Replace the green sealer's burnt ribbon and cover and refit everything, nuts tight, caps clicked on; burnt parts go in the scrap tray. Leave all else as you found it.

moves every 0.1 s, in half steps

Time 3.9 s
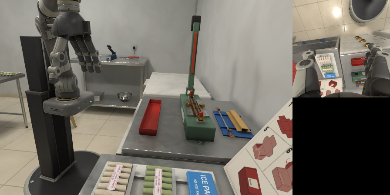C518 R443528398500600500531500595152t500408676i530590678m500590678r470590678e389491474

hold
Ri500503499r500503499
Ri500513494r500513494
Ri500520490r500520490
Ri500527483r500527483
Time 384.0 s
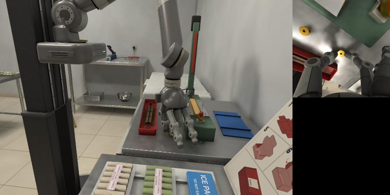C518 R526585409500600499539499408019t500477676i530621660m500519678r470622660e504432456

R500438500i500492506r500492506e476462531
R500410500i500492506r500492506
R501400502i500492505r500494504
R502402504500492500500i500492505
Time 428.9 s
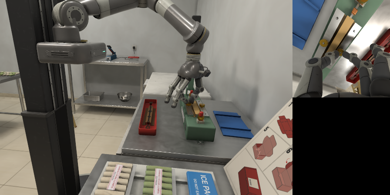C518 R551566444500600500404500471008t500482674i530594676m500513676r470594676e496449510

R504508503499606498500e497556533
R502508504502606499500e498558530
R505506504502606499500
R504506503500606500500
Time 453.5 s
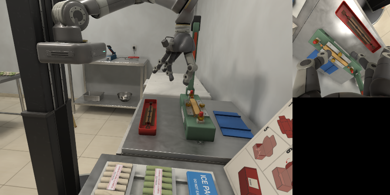C518 R535539434500600500442500581059t500458676i530623658m500540678r470624657e488444517

done
